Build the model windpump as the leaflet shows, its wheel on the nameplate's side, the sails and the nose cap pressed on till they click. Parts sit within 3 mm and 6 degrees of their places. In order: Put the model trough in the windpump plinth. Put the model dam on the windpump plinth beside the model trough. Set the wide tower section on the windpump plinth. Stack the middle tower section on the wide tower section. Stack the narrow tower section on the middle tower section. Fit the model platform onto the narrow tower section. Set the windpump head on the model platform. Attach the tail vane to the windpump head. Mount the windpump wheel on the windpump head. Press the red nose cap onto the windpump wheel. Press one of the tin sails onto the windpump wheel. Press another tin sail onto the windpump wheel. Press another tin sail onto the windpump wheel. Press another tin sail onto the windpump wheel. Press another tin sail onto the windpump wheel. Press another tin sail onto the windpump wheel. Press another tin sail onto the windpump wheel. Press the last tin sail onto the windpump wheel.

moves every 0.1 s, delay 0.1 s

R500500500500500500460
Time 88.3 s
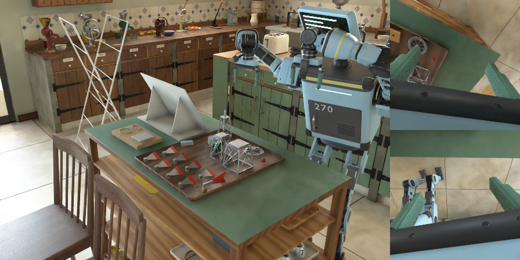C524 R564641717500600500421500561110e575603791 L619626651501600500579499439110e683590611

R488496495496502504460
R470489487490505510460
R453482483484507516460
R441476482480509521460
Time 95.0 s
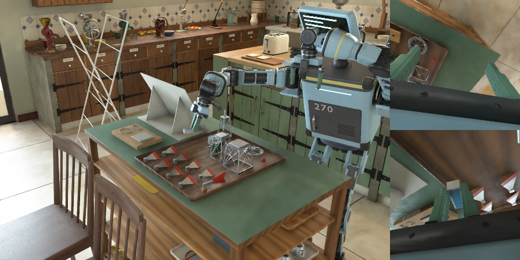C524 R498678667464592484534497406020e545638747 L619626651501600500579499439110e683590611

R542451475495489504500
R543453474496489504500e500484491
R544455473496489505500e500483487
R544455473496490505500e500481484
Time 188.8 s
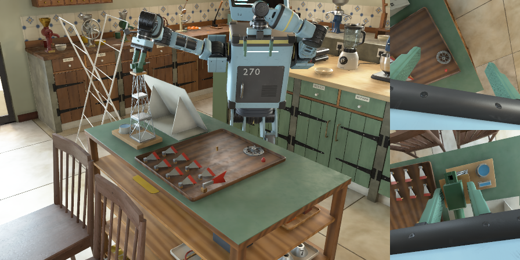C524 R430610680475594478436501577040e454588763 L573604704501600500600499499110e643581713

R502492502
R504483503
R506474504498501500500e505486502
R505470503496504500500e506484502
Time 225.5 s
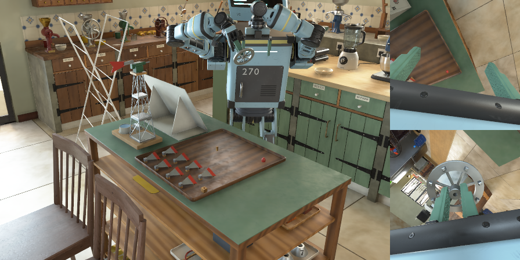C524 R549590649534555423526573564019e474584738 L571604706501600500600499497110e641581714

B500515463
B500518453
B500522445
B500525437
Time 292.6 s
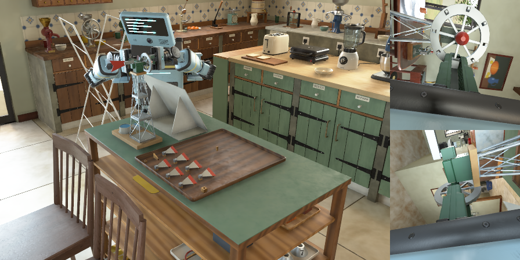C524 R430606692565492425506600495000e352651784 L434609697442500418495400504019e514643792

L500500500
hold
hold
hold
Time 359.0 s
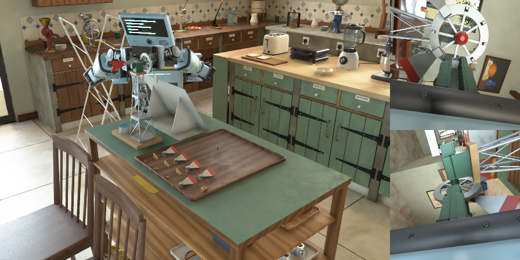C524 R431606693565498424503600499000e352649783 L434609697443501418499400500012e514645791

R504500504 L496500497
R508499507 L494500495
R512499509 L493500495
R514499511500497500500 L493501494
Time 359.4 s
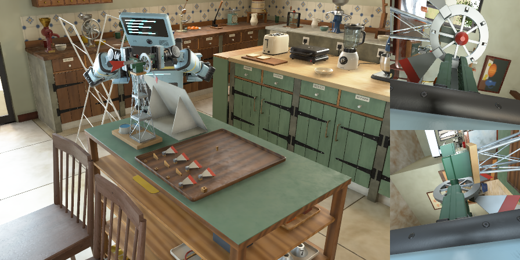C524 R431606693563498423503600500000e352649783 L434609697443501418498400500012e513645791

hold
hold
R509499507 L495500497
R505499504 L497500499
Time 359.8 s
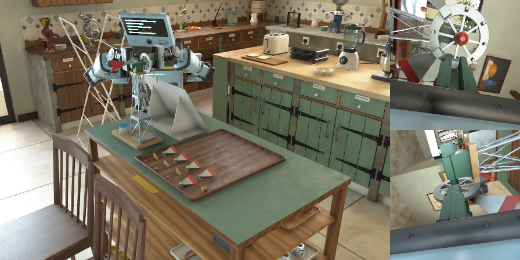C524 R431606693563498422503600500000e352649783 L434609697443501418498400500012e513645791

R502499501 L498500500
R499500499 L499501501
R497500498 L501501502
R497500497 L503500503
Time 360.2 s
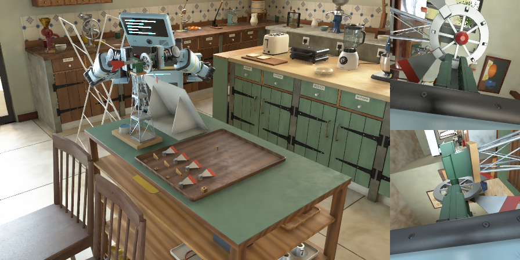C524 R431606693565498424503600500000e352649783 L434609697443501418499400500012e513645791

R498500498
hold
hold
hold
hold
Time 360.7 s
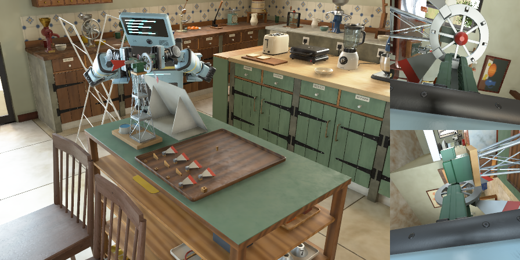C524 R430606693566498425503600500000e352649783 L435609698443501418499400500012e514645791

L501500500
L502500500
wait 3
L499500499
L498500498500500500510
L498500499500500500505
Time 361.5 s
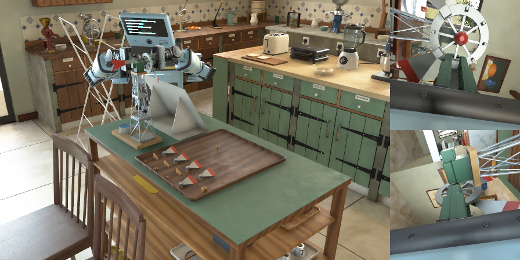C524 R430606693566498425503600500000e352649783 L435609697443501418499400500012e514645791

hold
hold
hold
hold
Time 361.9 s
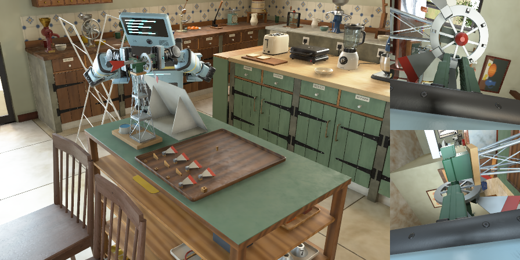C524 R430606693566498425503600500000e352649783 L435609697443501418499400500017e514645791

hold
R490500508 L506500509
R480500516 L513500519500500499500
R473500520501503503500e468500511 L523499527501497494500e533498508
R472500524501505509500 L530500530502495488500e536488513
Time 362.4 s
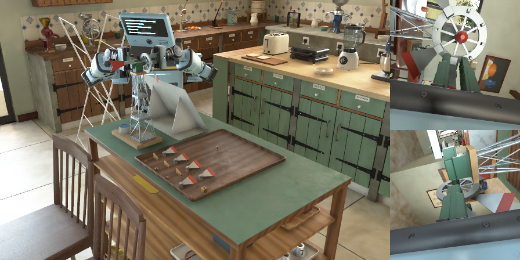C524 R426606696566498425503600500000e347650784 L437609701443501418498400500017e518647792

R472497535501508517500 L540499527505491479500
R476495545502509523500 L547499521507489471500
R487494552502506524500 L551497516508489467500
R500494554503501522500 L554497511509489466500
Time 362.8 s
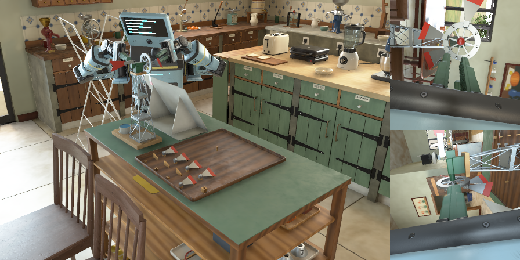C524 R414605713554515417477597502000e332641792 L456608713459525412465407490017e533634800

R509495545503496517500 L556496507510490466500
R511495532502494512500 L557496506512491466500
R507498516 L556497505513492467500
R503499505501498502500 L552498505513493469500
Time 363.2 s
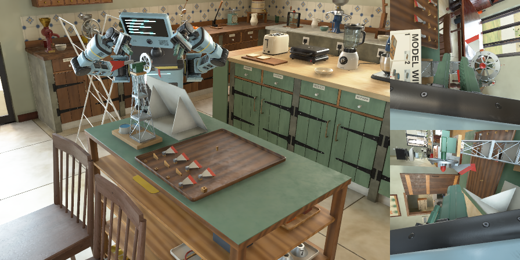C524 R417602730553529420455589503000e331634795 L481607716491551414427438471017e533621806

L541500504511494474500
L528500503509495481500
R500500500 L513500501505497490500
L504500500502499496500
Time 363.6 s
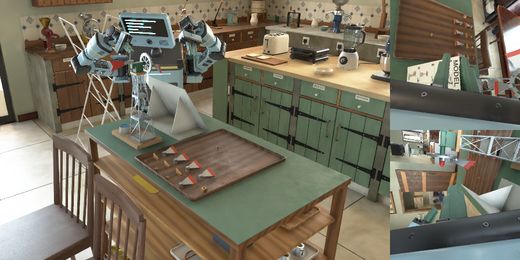C524 R417603731554530421455589503000e331634795 L497606718517562423414471458017e530615808

hold
hold
hold
hold
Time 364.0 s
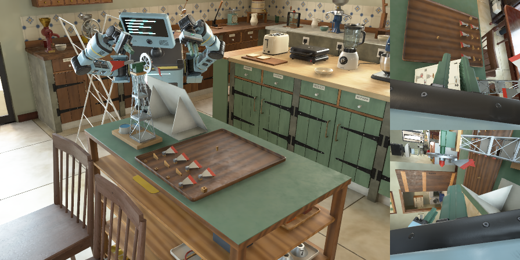C524 R417603731554530421455589503000e331634795 L497606718518562424414473457017e530615808

L499501500
hold
hold
hold
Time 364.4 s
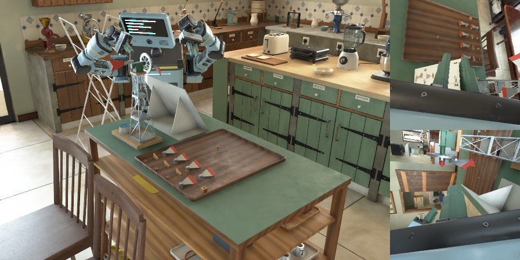C524 R417603731554530421455589503000e331634795 L497606718518562424414473457017e530615808

B500500499
B498502496
B496504491
B494506486
L500499501 B492508481
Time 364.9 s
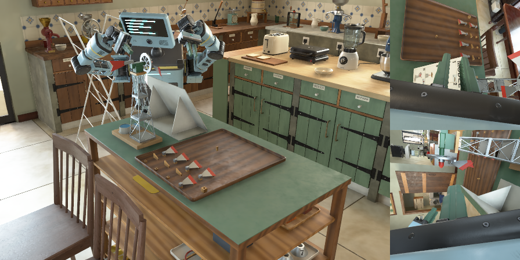C524 R415603733552530420455589504000e330634799 L494607718516562423413473459017e529615807

B490510476
B488512471
B487513467
B485515463
